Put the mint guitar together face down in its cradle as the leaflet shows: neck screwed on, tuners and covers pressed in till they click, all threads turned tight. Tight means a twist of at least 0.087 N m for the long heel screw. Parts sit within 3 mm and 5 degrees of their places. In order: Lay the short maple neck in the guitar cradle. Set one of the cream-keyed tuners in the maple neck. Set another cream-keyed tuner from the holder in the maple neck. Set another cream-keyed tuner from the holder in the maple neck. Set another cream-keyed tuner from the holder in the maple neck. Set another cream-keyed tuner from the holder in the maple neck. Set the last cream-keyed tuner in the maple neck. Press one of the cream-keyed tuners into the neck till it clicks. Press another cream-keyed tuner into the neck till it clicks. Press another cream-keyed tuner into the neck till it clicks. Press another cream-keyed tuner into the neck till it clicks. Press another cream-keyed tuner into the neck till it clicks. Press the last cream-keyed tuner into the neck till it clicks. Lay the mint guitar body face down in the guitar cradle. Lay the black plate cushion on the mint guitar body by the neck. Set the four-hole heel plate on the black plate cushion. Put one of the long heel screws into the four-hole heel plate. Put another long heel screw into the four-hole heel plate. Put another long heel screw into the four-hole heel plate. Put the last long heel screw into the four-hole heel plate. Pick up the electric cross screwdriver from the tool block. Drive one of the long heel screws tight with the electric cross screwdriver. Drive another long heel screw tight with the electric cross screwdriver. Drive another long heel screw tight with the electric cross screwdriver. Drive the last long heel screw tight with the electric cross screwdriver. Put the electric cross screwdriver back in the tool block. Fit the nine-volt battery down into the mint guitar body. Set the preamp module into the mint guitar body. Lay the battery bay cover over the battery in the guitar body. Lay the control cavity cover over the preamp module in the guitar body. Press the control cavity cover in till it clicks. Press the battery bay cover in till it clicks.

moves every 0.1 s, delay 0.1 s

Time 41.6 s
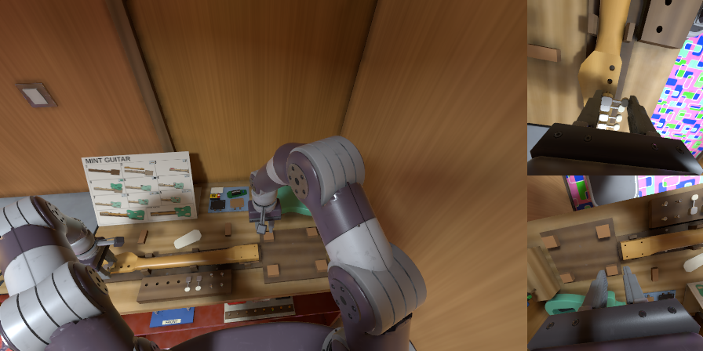C545 R502663351500600500400500490030e523555308 L368695334500600500508500400046e400582303

L501503499
hold
hold
L501499499500500500511
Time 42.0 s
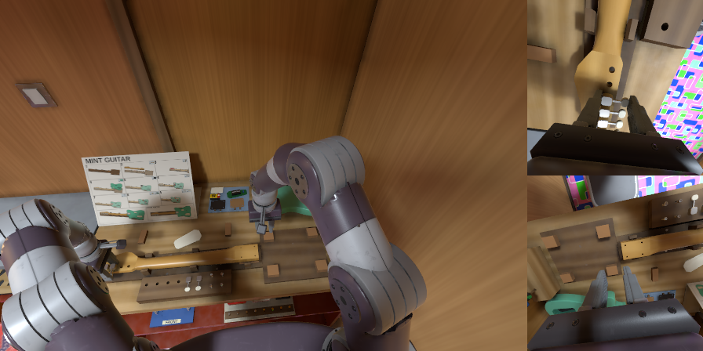C545 R502663351500600500400500490030e523555308 L368698334500600500508500400046e400585304

hold
hold
hold
L502492499
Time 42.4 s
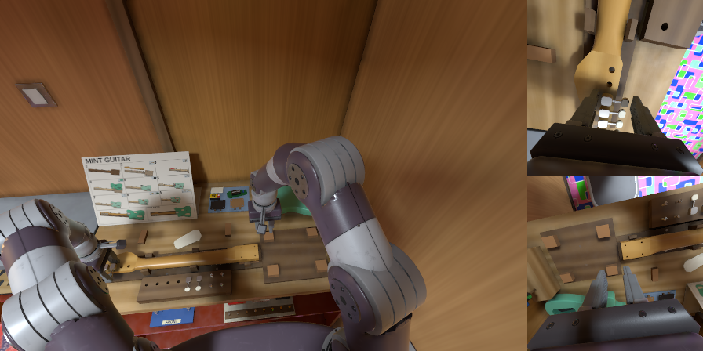C545 R502663351500600500400500490030e523555308 L368698334500600500508500400057e400585304

L504479499
L512476498
L525484495
L538492494
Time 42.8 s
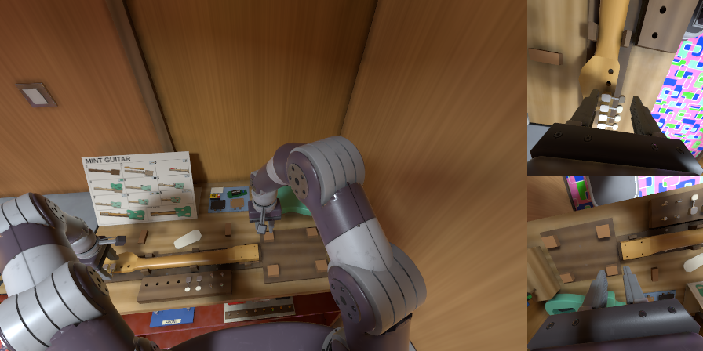C545 R502663351500600500400500490030e523555308 L372691333500600500508500400057e402579303

L549496493
L555499491
L557500491
L557500491
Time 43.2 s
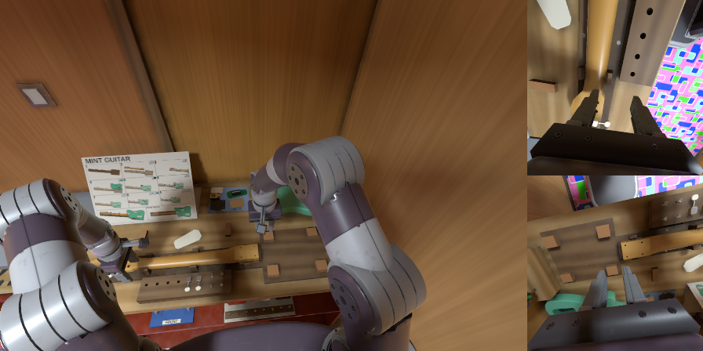C545 R502663351500600500400500490030e523555308 L390690331499600500508500400057e412571303

L557500491
L557500491
L557500491
L554501491
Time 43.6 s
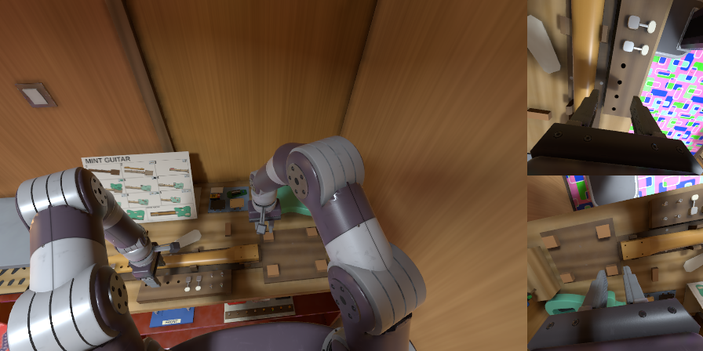C545 R502663351500600500400500490030e523555308 L416690327499600500508500400057e425567305

L549501492
L538506494
L522514497
L510514498
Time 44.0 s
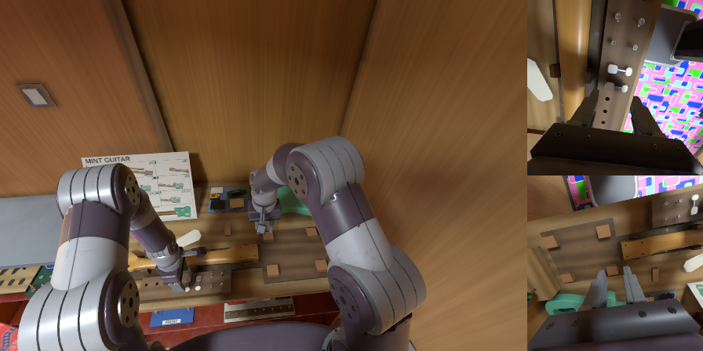C545 R502663351500600500400500490030e522555308 L435692324499600500508500400057e438566308

L503507499
hold
hold
hold
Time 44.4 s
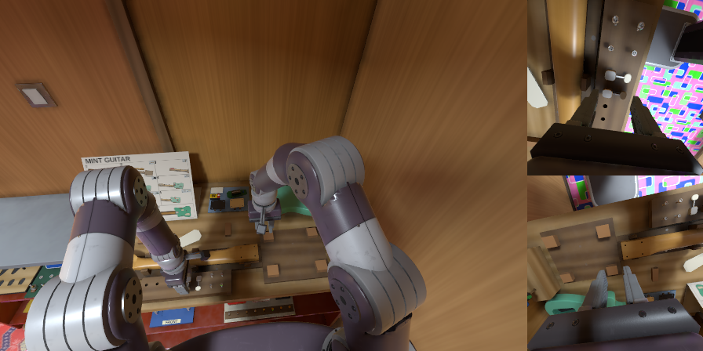C545 R502663351500600500400500490030e523555308 L436695324500600500508500400057e439569310

hold
hold
hold
L501506500
L501512500
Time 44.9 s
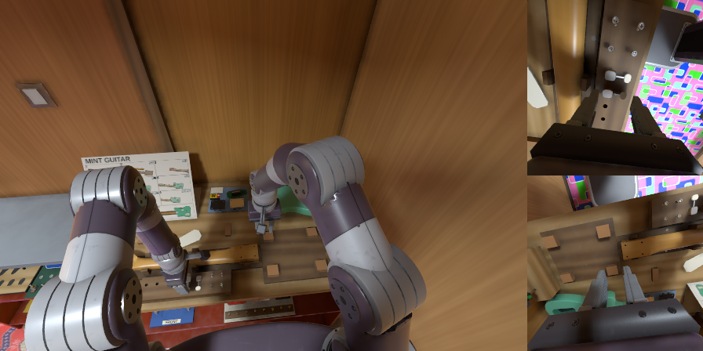C545 R502663351500600500400500490030e523555308 L436695324500600500508500400057e439569310

L500514500
Re500500501 L500513501e500514502
L501507500
L501501499
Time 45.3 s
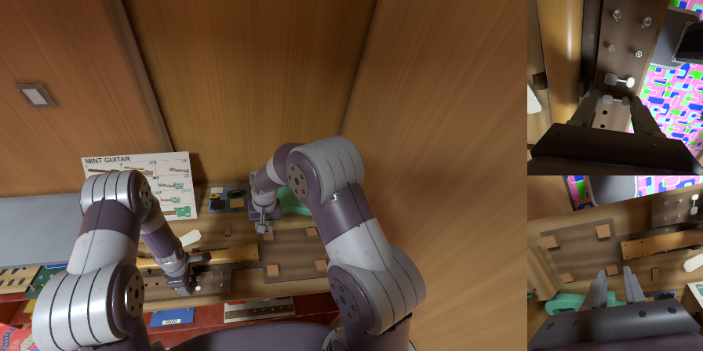C545 R502663351500600500400500490030e523555308 L436701324500600500508500400057e439575313

hold
hold
L500499499500500500479
hold
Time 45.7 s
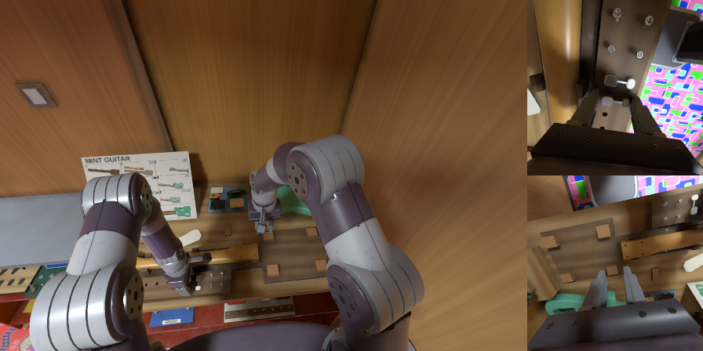C545 R502663351500600500400500490030e523555308 L436702324500600500508500400057e439575312

hold
hold
hold
hold
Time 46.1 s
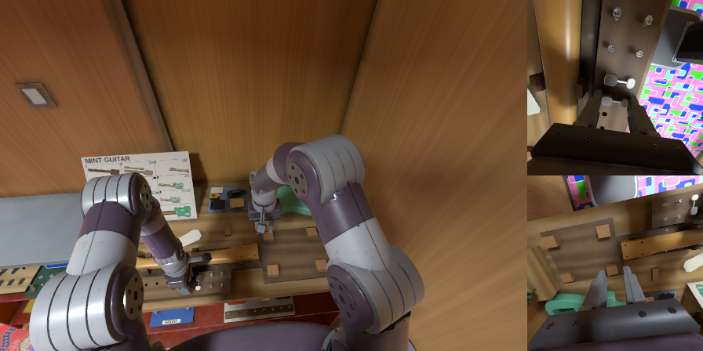C545 R502663351500600500400500490030e523555308 L436702324500600500508500400046e439575312

L501497499
L501486499
L500474499
L499467499
L496468500
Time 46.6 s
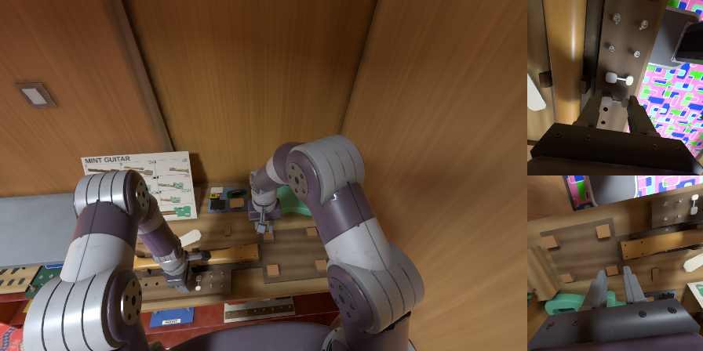C545 R502663351500600500400500490030e523555308 L436696324500600500508500400046e440570309

L485478502
L474489504
L462496506
L454499506
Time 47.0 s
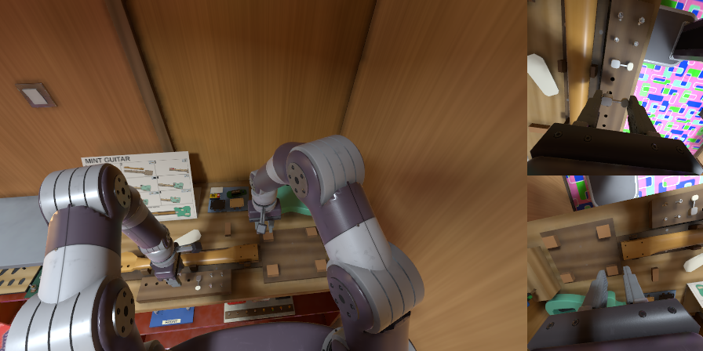C545 R502663351500600500400500490030e522555309 L430686326501600500508500400046e436563304

L449499507
L449499507
L449499507
L449500507
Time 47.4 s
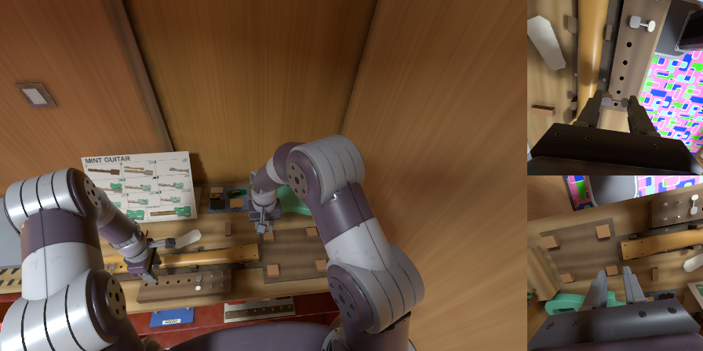C545 R502663351500600500400500490030e523555308 L412686328501600500508500400046e424565303

L449500508
L450499508
L453499507
L460501505
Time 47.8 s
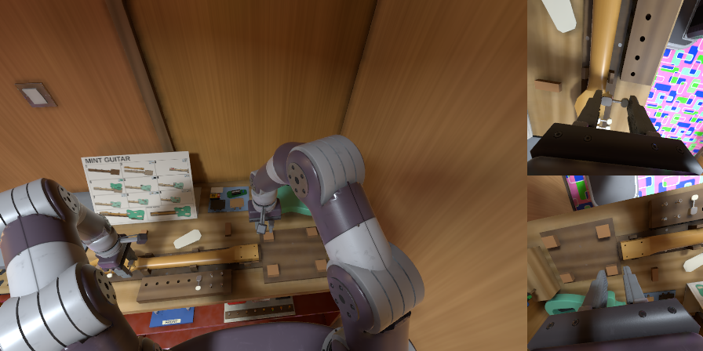C545 R502663351500600500400500490030e523555308 L387686332501600500508500400046e412571302

L473506503
L486510502
L495508501
hold
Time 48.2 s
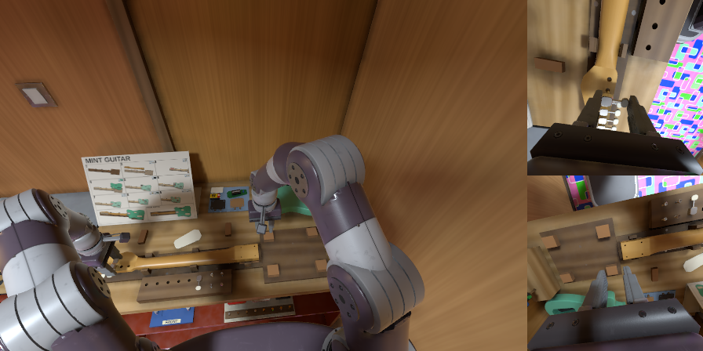C545 R502663351500600500400500490030e523555308 L375689334501600499508499400046e405577303

hold
hold
hold
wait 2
L502500499
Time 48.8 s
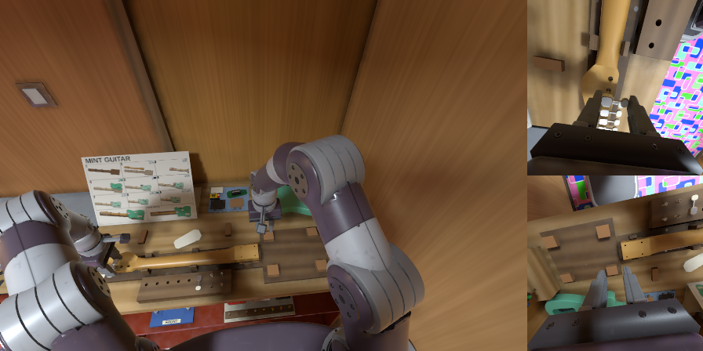C545 R502663351500600500400500490030e523555308 L374690334500600500508500400046e405578303

L503502499
L503505499
L502508499
L501513499
